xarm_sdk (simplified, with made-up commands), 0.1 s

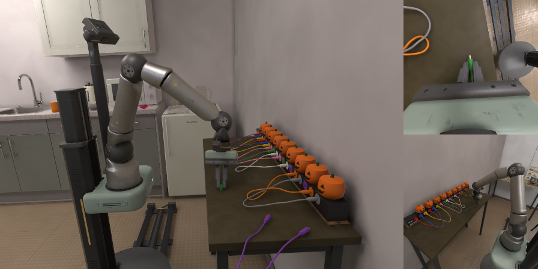R 463 -220 14, -5 -25 -97, -98 18 0, 10. Base. Camera 402 -1018 418, 0 97 -26, 100 -1 -5
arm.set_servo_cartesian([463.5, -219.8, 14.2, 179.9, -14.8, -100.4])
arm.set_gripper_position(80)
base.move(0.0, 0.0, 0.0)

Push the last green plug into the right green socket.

arm.set_servo_cartesian([463.3, -217.5, 24.2, 179.9, -14.8, -100.4])
arm.set_gripper_position(0)
base.move(0.1, 0.1, 0.0)
